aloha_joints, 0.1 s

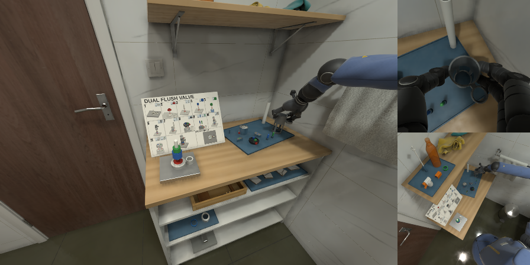R joints 122 41 -120 94 -51 -4 -136, 1007 -267 120, 63 11 -77, 17 -99 0, 49, tips 0 -36 176, 15 35 178, -15 36 178. Torso joints 420. Base. Head 16 31. Camera 143 19 460, 83 24 -51, 27 -96 -1
[2.135, 0.718, -2.090, 1.638, -0.888, -0.069, -2.379, 0.32, 0.000, -0.036, 0.176, 0.015, 0.035, 0.178, -0.015, 0.036, 0.178, 0.420, 0.000, 0.000, 0.000, 0.275, 0.535]

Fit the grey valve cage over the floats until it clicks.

[2.152, 0.715, -2.080, 1.634, -0.906, -0.051, -2.380, 0.22, 0.000, -0.005, 0.165, 0.015, 0.011, 0.171, -0.015, 0.011, 0.171, 0.420, 0.000, 0.000, 0.000, 0.275, 0.535]
